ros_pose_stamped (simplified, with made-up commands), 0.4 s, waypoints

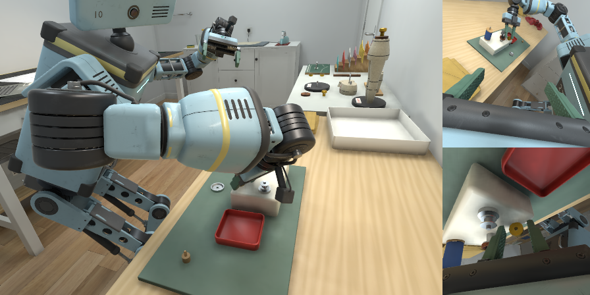R 457 -369 79, -30 53 -79, -87 -50 -1, 39. L 446 102 281, -11 -89 -44, -96 -2 29, 110. Camera 397 -863 420, 2 89 -45, 100 -6 -6
right_pose: {position: {x: 0.4574, y: -0.3694, z: 0.0792}, orientation: {x: -0.819, y: 0.474, z: 0.277, w: 0.165}}
right_gripper: {position: 0.0390}
left_pose: {position: {x: 0.4456, y: 0.1020, z: 0.2812}, orientation: {x: 0.658, y: -0.537, z: 0.280, w: 0.448}}
left_gripper: {position: 0.1100}

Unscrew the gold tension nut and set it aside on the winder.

right_pose: {position: {x: 0.4577, y: -0.3685, z: 0.0787}, orientation: {x: -0.819, y: 0.474, z: 0.278, w: 0.166}}
right_gripper: {position: 0.0000}
left_pose: {position: {x: 0.4458, y: 0.1019, z: 0.2811}, orientation: {x: 0.658, y: -0.537, z: 0.280, w: 0.448}}
